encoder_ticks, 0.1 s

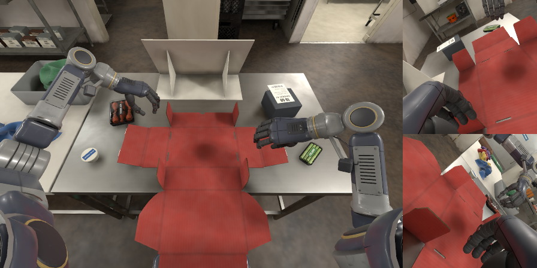R joints 74 37 -60 108 85 -98 -73, 398 -208 122, 25 18 -95, 1 98 19, 34, tips 15 23 124, 21 71 125, 4 73 125, -12 71 121, -28 77 109. L joints 42 67 -63 58 102 -89 -64, 544 196 120, -13 -18 -97, -20 97 -15, 27, tips 15 -29 123, 21 -70 125, 4 -72 125, -12 -70 122, -27 -72 109. Torso joints 515. Base. Head 0 55. Camera 106 0 605, 57 0 -82, 0 -100 0
2891,2473,1361,3274,3014,937,1219,34,15,23,124,21,71,125,4,73,125,-12,71,121,-28,77,109,2525,2805,1333,2713,3203,1035,1314,27,15,-29,123,21,-70,125,4,-72,125,-12,-70,122,-27,-72,109,515,0,0,2048,2049,2675

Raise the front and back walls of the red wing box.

2925,2441,1335,3344,3010,940,1222,20,15,25,124,21,69,125,4,69,125,-12,69,121,-28,71,109,2476,2834,1330,2658,3233,1040,1330,24,15,-25,124,21,-70,126,4,-71,125,-12,-69,122,-27,-71,109,514,0,0,2048,2049,2674
